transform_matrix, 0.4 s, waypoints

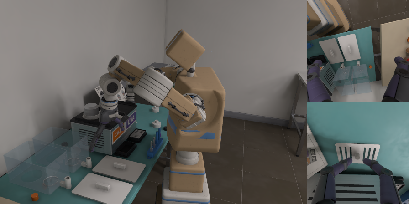R 423 -542 36, 5 21 -98, -97 26 1, 27, tips 0 -22 146, 0 21 146. L 348 330 362, 7 -4 -100, 42 91 0, 126, tips 0 94 133, 0 -94 134. Base. Camera 115 1167 868, 7 -93 -37, -100 -8 3
right matrix: -0.254 -0.966 0.050 0.423 -0.943 0.259 0.209 -0.542 -0.215 0.006 -0.977 0.036; gripper: 0.027; thumb: 0.000 -0.022 0.146; index: 0.000 0.021 0.146
left matrix: -0.904 0.421 0.075 0.348 0.419 0.907 -0.037 0.330 -0.083 -0.002 -0.997 0.362; gripper: 0.126; thumb: 0.000 0.094 0.133; index: 0.000 -0.094 0.134
base: 0.000 0.000 0.000

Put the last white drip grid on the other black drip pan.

right matrix: -0.253 -0.966 0.057 0.423 -0.944 0.259 0.204 -0.542 -0.212 -0.002 -0.977 0.022; thumb: 0.000 -0.021 0.146; index: 0.000 0.022 0.146
left matrix: -0.904 0.421 0.075 0.348 0.419 0.907 -0.037 0.330 -0.084 -0.002 -0.996 0.362; index: 0.000 -0.093 0.133
